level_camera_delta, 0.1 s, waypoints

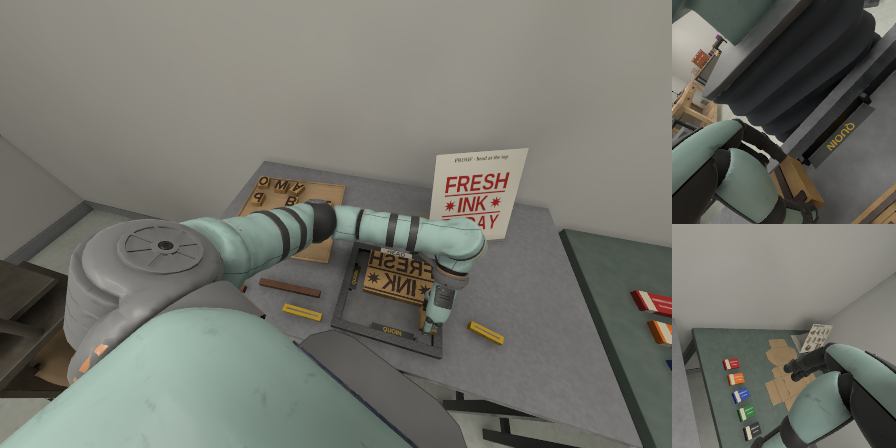R 473 14 63, 0 100 0, 97 0 25, 81, tips 13 -10 103, 18 89 104, 3 90 105. L 191 534 147, 1 100 0, 28 0 96, 29, tips 13 -10 104, 14 -67 105, 6 -37 53. Base. Head 35 50. Camera 1473, -2 78 62, 100 2 0

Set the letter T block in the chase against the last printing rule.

R500500500500500500500 L499523500500499500485t500482497i501518497m500500501 B500500500 E496497
